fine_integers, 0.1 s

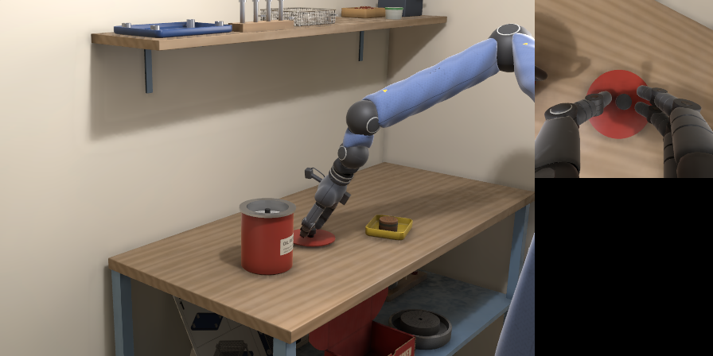R 865 -226 45, 52 -4 -85, 23 -95 18, 40, tips 0 -32 177, 15 30 178, -15 30 178. Base. Camera -293 1249 708, 64 -72 -27, -74 -67 1
86491,-22624,4475,28873,4207,7989,3993,0,-3207,17692,1517,3043,17804,-1517,3029,17811,0,0,0

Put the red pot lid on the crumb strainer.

86648,-22602,4336,28869,4220,8028,4003,0,-3258,17754,1517,3097,17857,-1517,3074,17856,-1,1,-4
